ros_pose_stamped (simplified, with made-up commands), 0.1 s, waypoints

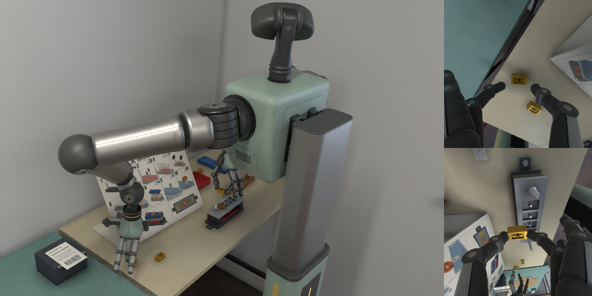R 337 -132 119, -10 28 -95, -99 -11 7, 29, tips 0 -25 145, 23 77 145, 0 22 147, -23 78 145. L 325 326 52, -2 3 -100, 59 -81 -3, 43, tips 0 31 145, 23 -102 129, 0 -30 147, -23 -102 129. Base. Camera -600 1012 1018, 58 -69 -44, -74 -67 8
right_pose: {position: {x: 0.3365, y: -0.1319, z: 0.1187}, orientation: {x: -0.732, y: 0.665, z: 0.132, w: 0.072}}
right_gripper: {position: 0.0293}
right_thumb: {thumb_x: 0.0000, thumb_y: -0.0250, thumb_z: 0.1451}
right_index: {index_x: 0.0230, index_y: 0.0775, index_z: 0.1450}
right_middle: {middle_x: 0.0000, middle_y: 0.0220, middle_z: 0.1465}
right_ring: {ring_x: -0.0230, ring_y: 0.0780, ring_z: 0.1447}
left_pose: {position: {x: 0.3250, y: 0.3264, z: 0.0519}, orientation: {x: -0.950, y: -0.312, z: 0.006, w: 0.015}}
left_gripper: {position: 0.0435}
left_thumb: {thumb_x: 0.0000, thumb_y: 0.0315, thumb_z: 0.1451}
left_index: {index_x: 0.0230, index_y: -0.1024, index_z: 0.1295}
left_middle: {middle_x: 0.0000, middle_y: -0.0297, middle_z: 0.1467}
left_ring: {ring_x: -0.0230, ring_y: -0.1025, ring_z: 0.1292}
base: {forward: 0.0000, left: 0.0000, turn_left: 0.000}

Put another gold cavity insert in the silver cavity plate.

right_pose: {position: {x: 0.3071, y: -0.1382, z: 0.0997}, orientation: {x: -0.737, y: 0.664, z: 0.109, w: 0.069}}
right_gripper: {position: 0.0152}
right_thumb: {thumb_x: 0.0000, thumb_y: -0.0173, thumb_z: 0.1431}
right_index: {index_x: 0.0230, index_y: 0.0780, index_z: 0.1452}
right_middle: {middle_x: 0.0000, middle_y: 0.0106, middle_z: 0.1433}
right_ring: {ring_x: -0.0230, ring_y: 0.0779, ring_z: 0.1448}
left_pose: {position: {x: 0.3246, y: 0.3262, z: 0.0522}, orientation: {x: -0.950, y: -0.313, z: 0.008, w: 0.014}}
left_gripper: {position: 0.0434}
left_thumb: {thumb_x: 0.0000, thumb_y: 0.0312, thumb_z: 0.1451}
left_index: {index_x: 0.0230, index_y: -0.1020, index_z: 0.1301}
base: {forward: -0.0002, left: -0.0004, turn_left: 0.000}
